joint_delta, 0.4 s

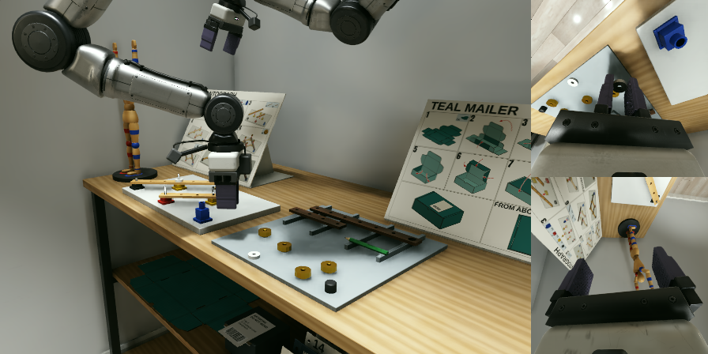R joints 53 -17 -57 73 39 -90 10, 493 237 396, 15 35 -93, -85 53 6, 94. L joints 9 49 -93 121 7 -71 -6, 86 198 83, 0 -1 -100, 99 -11 0, 20. Torso joints 543. Camera -702 146 336, 97 -3 -25, -3 -100 -1

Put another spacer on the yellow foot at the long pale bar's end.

L608506555473661511405480
